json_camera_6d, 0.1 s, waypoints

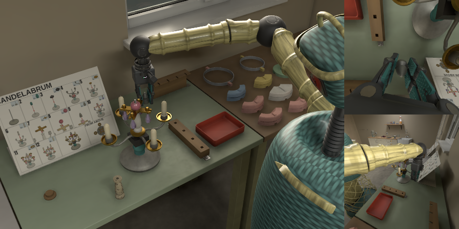R -109 -66 1575, 2 79 61, -95 20 -24, 27. Camera 1062, -1 -79 -61
{"arm": {"position": [-0.109, -0.066, 1.575], "rotation": [0.310, 0.577, -0.756, -0.950, 0.202, -0.236], "gripper": 0.027}}

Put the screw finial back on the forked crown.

{"arm": {"position": [-0.116, -0.124, 1.469], "rotation": [0.798, 0.352, -0.489, -0.602, 0.501, -0.622], "gripper": 0.021}}
